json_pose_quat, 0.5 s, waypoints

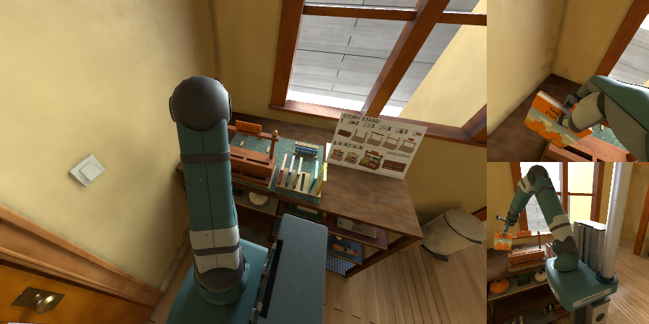R 359 -541 316, 43 -8 -90, -3 -100 7, 3, tips 17 34 124, 16 58 125, 7 45 63. Base. Head -70 47. Camera -30 98 843, 23 -64 -73, -94 -34 0
{"arm": {"position": [0.359, -0.541, 0.316], "rotation": [0.040, 0.975, -0.009, 0.220], "gripper": 0.003, "thumb": [0.017, 0.034, 0.124], "index": [0.016, 0.058, 0.125], "middle": [0.007, 0.045, 0.063]}, "base": [0.000, 0.000, 0.000], "head": [-1.220, 0.820]}

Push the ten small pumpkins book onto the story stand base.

{"arm": {"position": [0.334, -0.538, 0.306], "rotation": [0.077, 0.973, -0.001, 0.220], "gripper": 0.000, "thumb": [0.018, 0.048, 0.120], "index": [0.018, 0.045, 0.121]}}
